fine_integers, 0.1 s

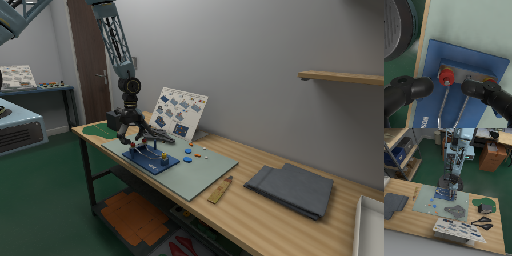R 561 -7 89, -1 0 -100, 100 8 -1, 34, tips 0 -31 158, 30 118 162, 0 27 160, -30 118 163. Base. Camera -36 -726 514, 79 50 -36, 55 -84 4
56119,-696,8907,-21286,-22990,46,3443,0,-3053,15797,3034,11799,16241,0,2720,16030,-3034,11780,16308,0,0,0

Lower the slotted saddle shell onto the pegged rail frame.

56157,-767,11343,-21296,-22988,53,4606,0,-3661,15904,3034,12367,15788,0,3299,16025,-3034,12325,15810,21,0,-1
